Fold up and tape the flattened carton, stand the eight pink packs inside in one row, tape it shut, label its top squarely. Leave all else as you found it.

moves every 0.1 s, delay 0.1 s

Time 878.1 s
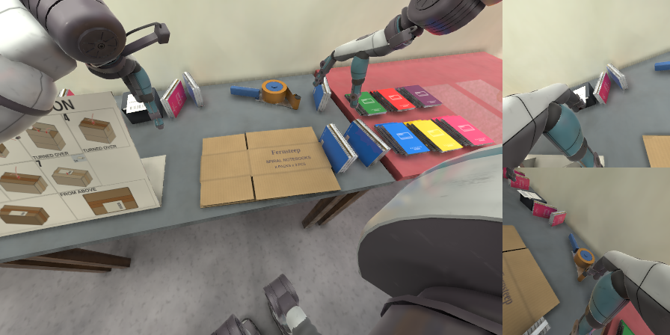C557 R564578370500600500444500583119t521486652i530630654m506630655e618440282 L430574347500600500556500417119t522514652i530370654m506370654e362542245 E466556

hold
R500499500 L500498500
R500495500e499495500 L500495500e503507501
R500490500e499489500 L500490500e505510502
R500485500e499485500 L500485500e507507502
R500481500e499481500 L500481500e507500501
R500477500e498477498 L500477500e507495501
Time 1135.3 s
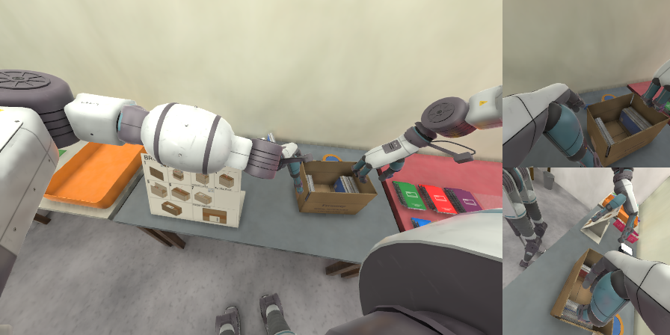C552 R606626334525597499404525512037t521529653i529586654m506586654e647480266 L541622338549587493486500401119t521514652i530370654m506370655e399546319 E486552

B501532434
B501535430
B501536426
B501538423
B501539420
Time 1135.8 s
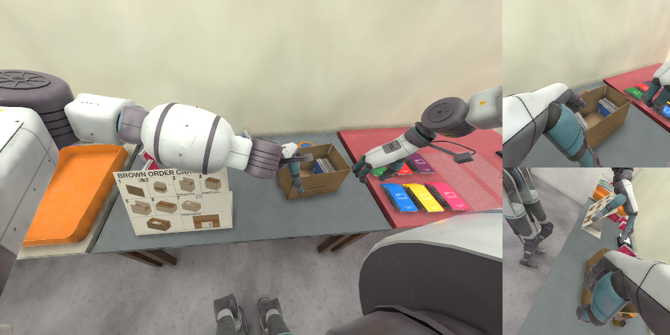C552 R607626334525597499404525512037t521529653i529586654m506586654e648480269 L541622338549587493486500401119t521514652i530370654m506370655e398546317 E486552

B502540419
B502540418
B501540418
B501539420
B501538422
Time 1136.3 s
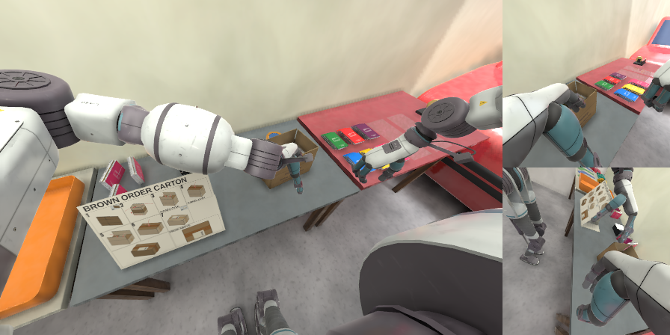C552 R607626333525597499404525512037t521529653i529586654m506586654e648481264 L541622338549587493486500401119t521514652i530370654m506370655e399546320 E486552

B501536425
B501535429
B501533434
R500500501 B501530439
B501526445
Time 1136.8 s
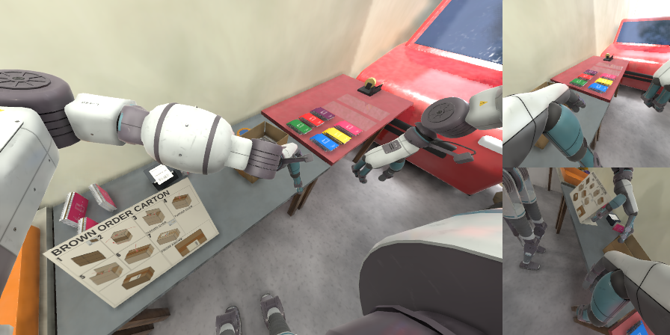C552 R607626334525597499404525512037t521529653i529586654m506586654e648481269 L541622338549587493486500401119t521514652i530370654m506370655e398546317 E486552

B500523452
B500520459
B500517466
B500513474
B499508483
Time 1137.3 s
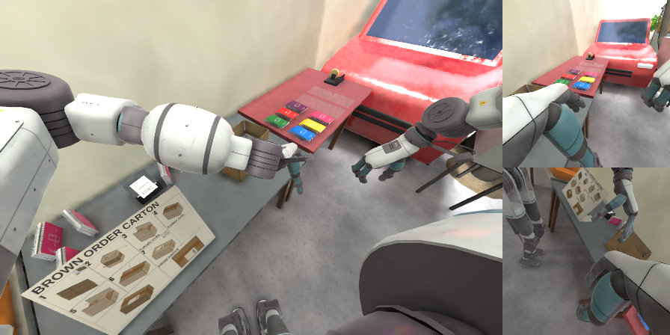C552 R607626334525597499404525512037t521529653i529586654m506586654e648480269 L541622338549587493486500401119t521514652i530370654m506370655e398546317 E486552

B500504491
hold
hold
hold
L500500500
